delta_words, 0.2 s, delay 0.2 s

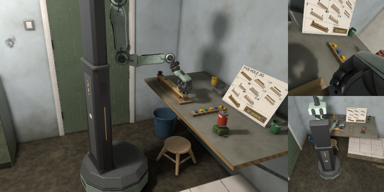R 311 762 1688, 2 100 -1, 79 -2 -61, 30, tips 17 28 148, 30 78 150, 8 77 149, -14 52 68. Base. Camera 854, 1 43 90, 100 -2 0

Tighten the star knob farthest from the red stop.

R right 2 away 3 cw 23 close 15t513532490i498484495m500487495r500500500
